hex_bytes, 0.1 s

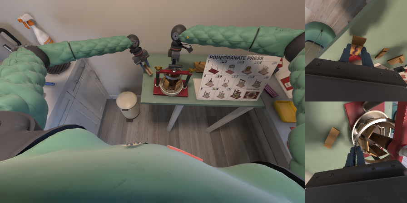R 141 583 591, -2 98 -21, -9 -21 -97, 6. L -48 652 652, 38 92 -14, 79 -25 56, 31. Base. Camera 715, 0 88 48, 100 0 0

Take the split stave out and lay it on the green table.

800800800800800800FFF8078DD85F85575A777FEF800800800
